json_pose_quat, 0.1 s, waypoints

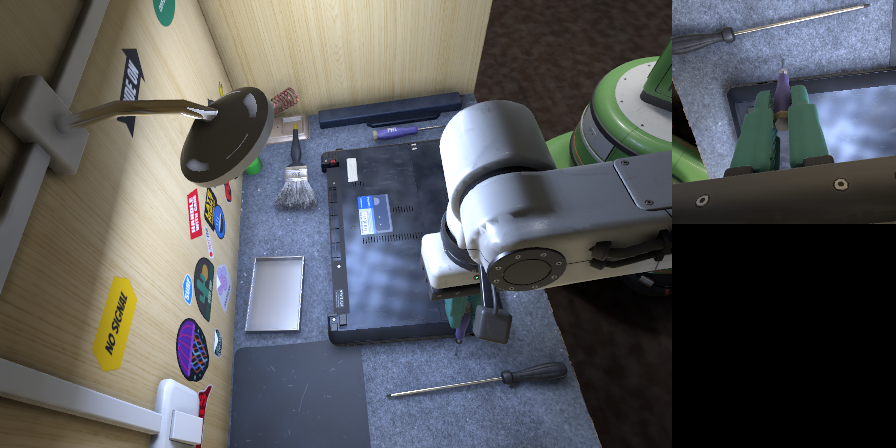R 891 -92 866, 11 11 -99, 73 -68 1, 14. Camera 1089 -46 1353, -34 -42 -84, -65 75 -11
{"arm": {"position": [0.891, -0.092, 0.866], "rotation": [0.028, -0.913, -0.400, -0.074], "gripper": 0.014}}

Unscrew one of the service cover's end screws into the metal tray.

{"arm": {"position": [0.891, -0.091, 0.864], "rotation": [0.033, -0.913, -0.399, -0.076], "gripper": 0.004}}
